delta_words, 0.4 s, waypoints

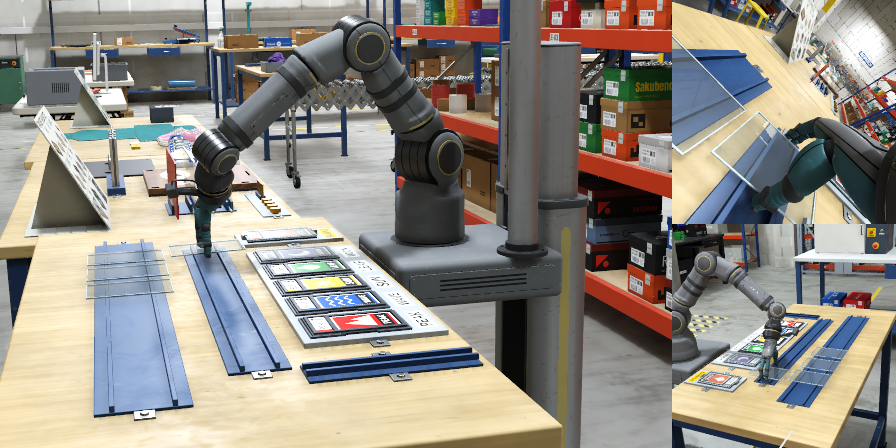R -249 411 1820, -2 100 0, -22 -1 97, 78, tips 13 -4 104, 18 86 105, 3 86 105. Base. Camera 423, 0 20 98, 100 2 0

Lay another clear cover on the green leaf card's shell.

R right 44 up 27 near 34 close 15t500507501i500494501m500498500 B500500500
